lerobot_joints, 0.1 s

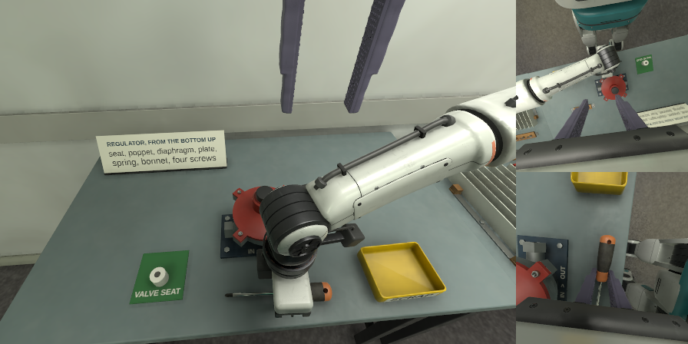R joints 98 17 -111 124 86 -73 16, 288 -51 15, 0 -5 -100, -100 -2 0, 27. L joints 128 -4 -88 64 -55 105 -107, 390 -71 361, 0 0 -100, 0 100 0, 64. Torso joints 368. Base. Head 0 46. Camera 151 0 489, 70 0 -72, 0 -100 0
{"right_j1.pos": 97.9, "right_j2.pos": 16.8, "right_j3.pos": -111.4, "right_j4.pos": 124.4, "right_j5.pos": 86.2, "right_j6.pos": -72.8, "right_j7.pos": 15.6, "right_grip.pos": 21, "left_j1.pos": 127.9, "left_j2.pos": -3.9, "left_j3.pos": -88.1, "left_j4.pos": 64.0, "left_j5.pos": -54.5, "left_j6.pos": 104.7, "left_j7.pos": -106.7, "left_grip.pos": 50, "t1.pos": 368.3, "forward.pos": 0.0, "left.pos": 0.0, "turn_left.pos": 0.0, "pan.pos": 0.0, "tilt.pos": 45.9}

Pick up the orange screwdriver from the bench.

{"right_j1.pos": 99.8, "right_j2.pos": 18.1, "right_j3.pos": -109.3, "right_j4.pos": 125.6, "right_j5.pos": 88.9, "right_j6.pos": -74.2, "right_j7.pos": 14.9, "right_grip.pos": 0, "left_j1.pos": 127.9, "left_j2.pos": -4.0, "left_j3.pos": -88.1, "left_j4.pos": 64.0, "left_j5.pos": -54.5, "left_j6.pos": 104.7, "left_j7.pos": -106.7, "left_grip.pos": 50, "t1.pos": 368.4, "forward.pos": -0.1, "left.pos": 0.0, "turn_left.pos": 0.0, "pan.pos": -0.2, "tilt.pos": 45.8}
